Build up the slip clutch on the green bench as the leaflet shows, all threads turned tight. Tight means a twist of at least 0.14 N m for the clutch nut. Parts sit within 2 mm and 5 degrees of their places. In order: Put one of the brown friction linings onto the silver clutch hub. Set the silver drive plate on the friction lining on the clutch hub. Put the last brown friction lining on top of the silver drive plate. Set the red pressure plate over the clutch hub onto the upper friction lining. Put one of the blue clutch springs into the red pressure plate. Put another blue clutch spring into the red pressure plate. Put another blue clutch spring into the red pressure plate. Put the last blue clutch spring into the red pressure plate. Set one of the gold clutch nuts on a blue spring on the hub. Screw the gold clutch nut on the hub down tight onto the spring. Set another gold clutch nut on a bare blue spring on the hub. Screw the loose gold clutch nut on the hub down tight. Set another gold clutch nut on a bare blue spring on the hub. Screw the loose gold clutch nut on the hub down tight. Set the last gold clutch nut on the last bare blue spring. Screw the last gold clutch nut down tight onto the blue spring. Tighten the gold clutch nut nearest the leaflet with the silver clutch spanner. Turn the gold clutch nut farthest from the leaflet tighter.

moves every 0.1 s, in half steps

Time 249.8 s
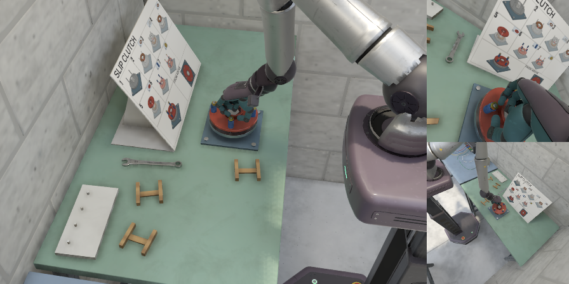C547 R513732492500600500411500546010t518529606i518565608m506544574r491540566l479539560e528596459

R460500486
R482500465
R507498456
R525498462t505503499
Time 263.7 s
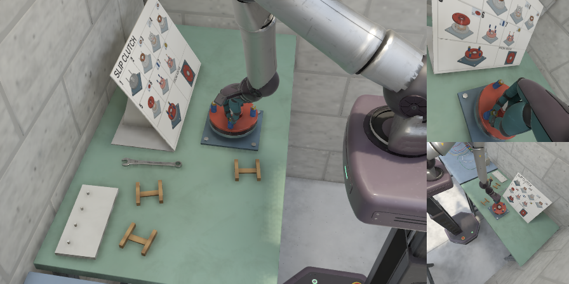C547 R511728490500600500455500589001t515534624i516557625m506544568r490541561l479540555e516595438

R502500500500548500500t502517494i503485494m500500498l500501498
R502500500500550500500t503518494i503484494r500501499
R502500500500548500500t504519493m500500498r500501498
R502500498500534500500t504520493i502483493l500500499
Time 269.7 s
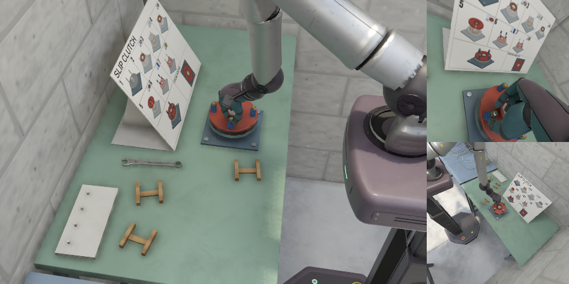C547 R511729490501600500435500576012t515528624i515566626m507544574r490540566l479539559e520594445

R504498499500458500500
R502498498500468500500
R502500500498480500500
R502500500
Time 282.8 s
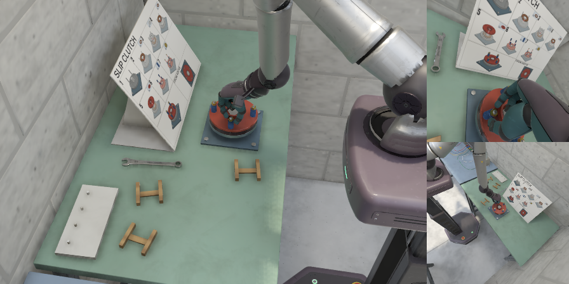C547 R511729490500600501423500564011t515528624i515565625m506543574r490540566l479539560e527592454

R500498500498474500500t500503500i501495500
R502498500t500503500i500495500
Rt500503500i500495500
Ri500495500
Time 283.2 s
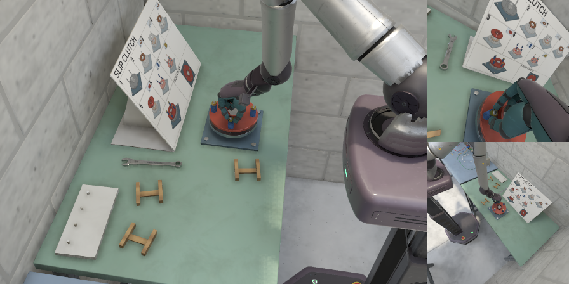C547 R511729490500600500416500555004t515532624i516559626m506543574r490540566l479539560e530592457

Rt500499500i500498499
Rt501509497i502490496m500500499r500500499l500501499
Rt502519494i503481492m500500497r500500497l500500497
Rt503525491i505476489
Rt503523491m500500497r500500497l501500497
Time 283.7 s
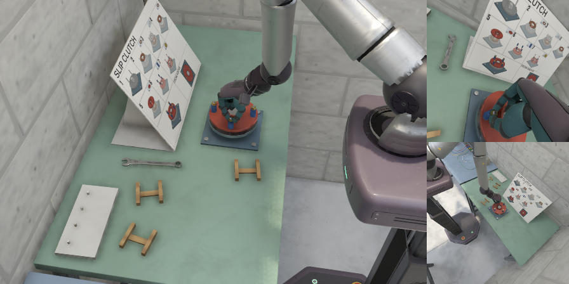C547 R511729490500600500416500555001t515534624i516556625m506543572r490540563l479539558e530592457

Rt503523491m500500497r500500497l501501497
Rm500500497
Rt502523491m500500497r500500497l500500498
Rm500500497r500500497l500500498
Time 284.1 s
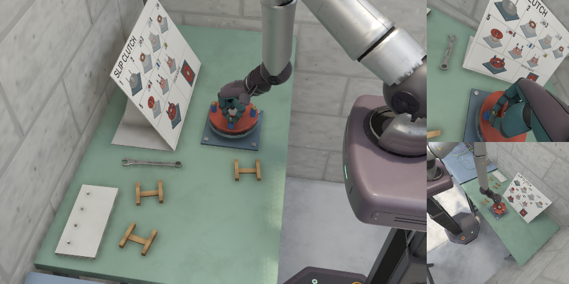C547 R511729490500600500416500555001t515534624i516556625m506544568r490540560l479540554e530592457

hold
Rm500500497r500501498l500501498
hold
Rm500500497
Rm500501498r499501499l500501499
R502498498
hold
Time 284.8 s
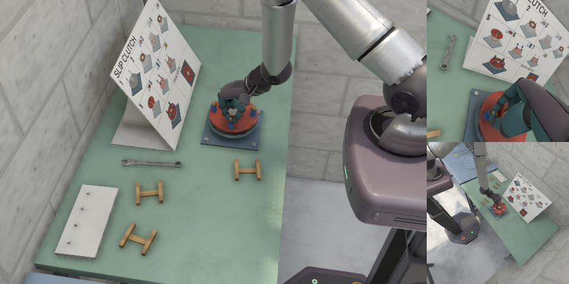C547 R511728490500600500416500555001t515534624i516556625m507545564r490541557l478541552e530592457

Rm500500499r500502499l500501499
hold
hold
R502498498500516500500
R502498498500532500500
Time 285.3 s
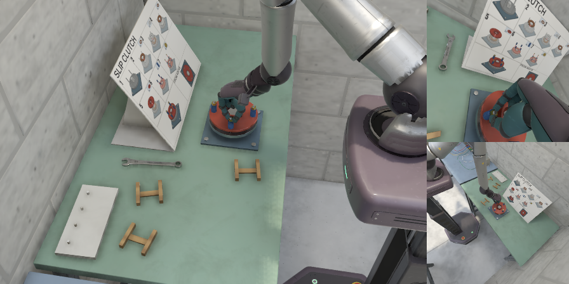C547 R511728490500600500417500556001t515534624i516556625m507545563r490543556l478542551e529592457

R502498498500544500500
R502498498500548500500
R503498497500550500500
R503498497500546500500t506523491
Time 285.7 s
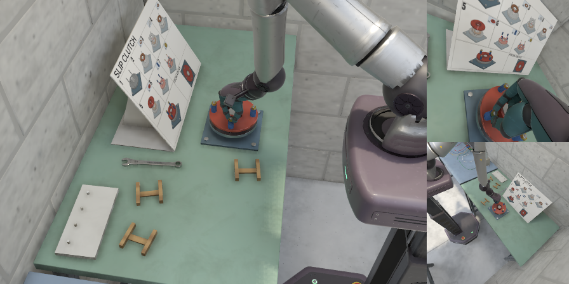C547 R511728489500600499438500579001t511535623i516556625m507545563r490543556l478542551e524592450

R503498497500532500500
Rt509523491
hold
hold
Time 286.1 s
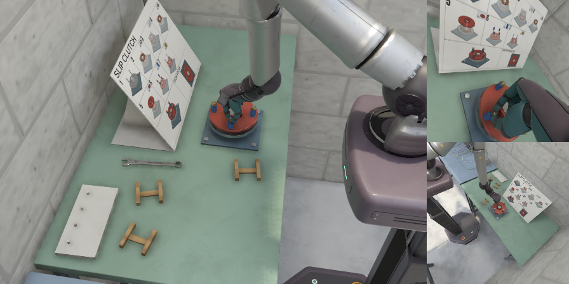C547 R511728489499600499447500585000t510535623i516556625m507545563r490543556l478542551e521593445

hold
Rt511523491
R503500497500506498500t511526489i505475488
R503500497500516498500
R503498497500518500500t511527488
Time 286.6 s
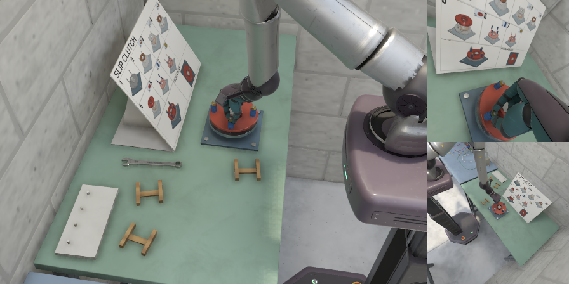C547 R511728489500600499451500587000t511535623i516556625m507545563r490543556l478542551e520593444

R503498497500514500500t512527488i505474487
hold
hold
hold
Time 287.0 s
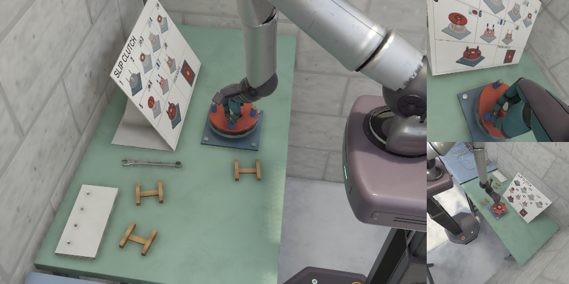C547 R511728489499600500455500589000t511535623i517556625m507545563r490543556l478542551e518593442

R503500497500506500500
R503498497500512500500t514527488
R503498497500512500500
hold
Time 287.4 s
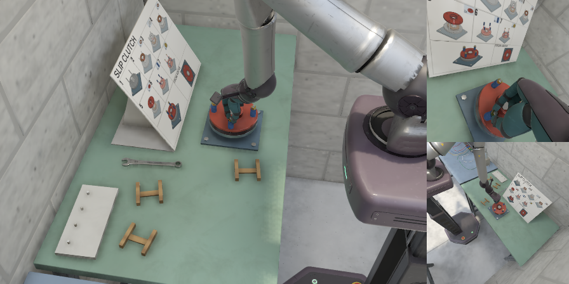C547 R511728489499600500460500592000t511535623i517556625m507545563r490543556l478542551e517593440

hold
hold
hold
R503500497500508498500t515527488i505475488
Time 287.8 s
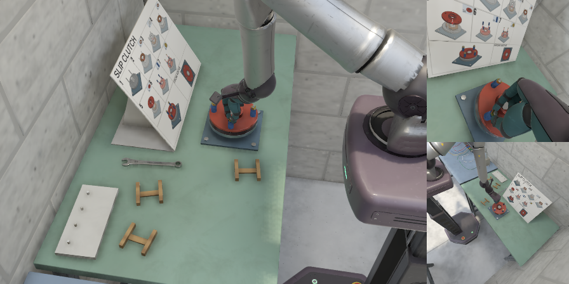C547 R511728490499600500461500592000t511535623i517556625m507545563r490543556l478542551e517593439

R503500497500514498500
hold
hold
hold
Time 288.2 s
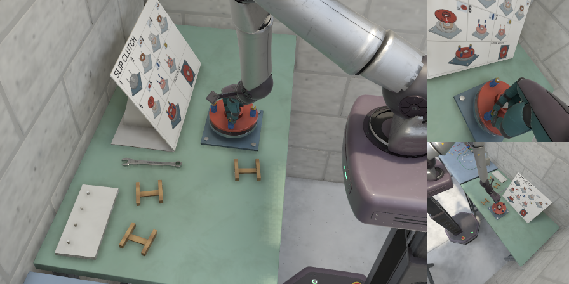C547 R511728489500600500466500594001t512535623i516556625m507545563r490543556l478542551e516594437

hold
Rt515527487i505475488
R502500498500504500500
R502500498500510500500
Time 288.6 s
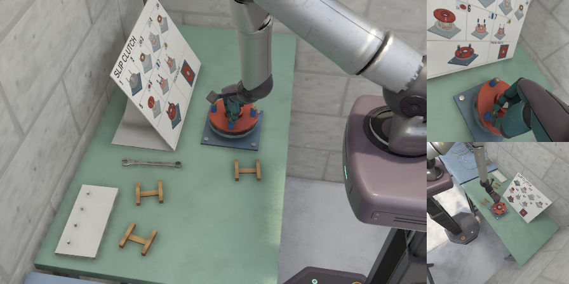C547 R511728490500600500467500594001t513535623i516557625m507545563r490543556l478542551e515594436

R502498498500512500500
hold
hold
hold
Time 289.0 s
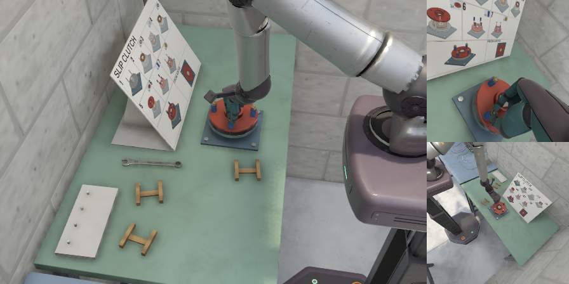C547 R511728489500600500472500596001t514535623i517557625m507545563r490543556l478542551e514595434

hold
R502500498500510500500
R502500498500516500500t514527488
R500498498500516500500
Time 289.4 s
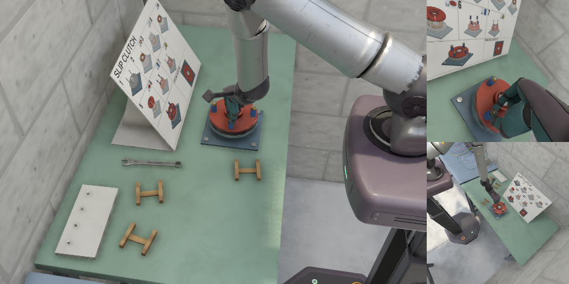C547 R511728489499600500476500597001t514535623i517557625m507545563r490543556l478542551e513595432

hold
hold
R502500498
hold
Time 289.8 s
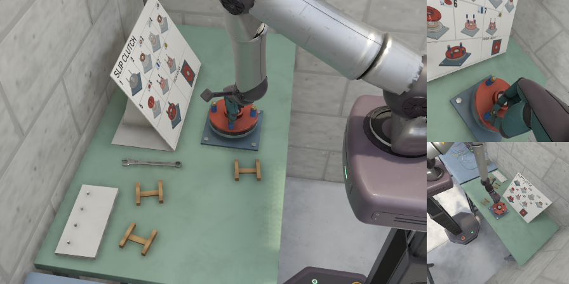C547 R511728489500600500480500598001t515535624i517557625m507545563r490543556l478542551e512596430

hold
hold
R502500498500506498500
R502500498500512498500
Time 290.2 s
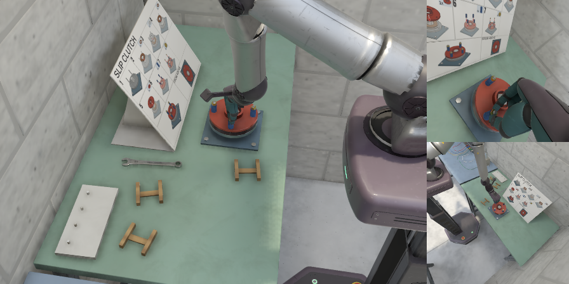C547 R511728489500600500481500598001t516534624i517557625m507545563r490543556l478542551e512596430

hold
hold
Rt492511495i505474487
Rt490503499
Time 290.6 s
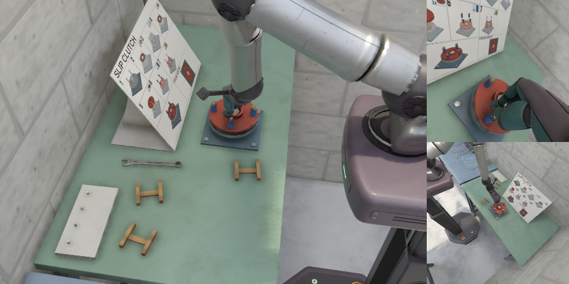C547 R510728491500600500485500599000t527556615i517551624m507545563r490543556l478542551e511597427

hold
Rt492504499i505475487
R508500490
R502498498500500500500t492505498
Rt492506497i505474486
Ri505475487
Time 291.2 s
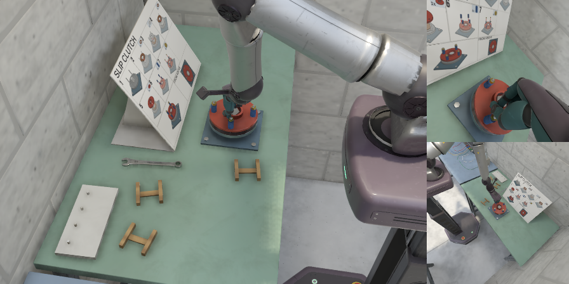C547 R510728491499600501486499599000t527556616i517550624m507545563r490543556l478542551e511597427

Ri504476488
Rt493506496
Rt495506496
R505492495t494501497i502481491m500500501r500500501l501499501
R505484493t492488502i498498499m500499506r500499502l501498503
R505474493t491477505i496515503r500498505l501497506
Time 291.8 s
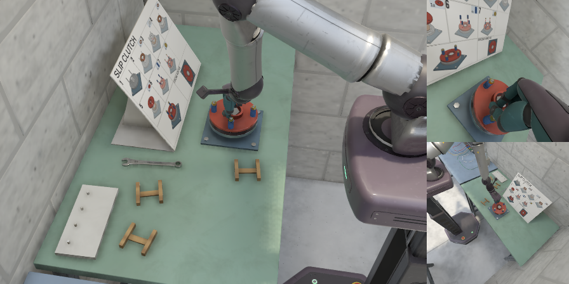C547 R510727491499600501486499599000t528552616i518549624m507544564r490543557l479541552e511596427

R505472495t492477505i494519504m500498508r500498508l500499505
R502472500m500500506l500499503
R500476502t496490502i497509501m500500502r500499505l500500502
R500484502t496496502m500500502r500500502l500500502
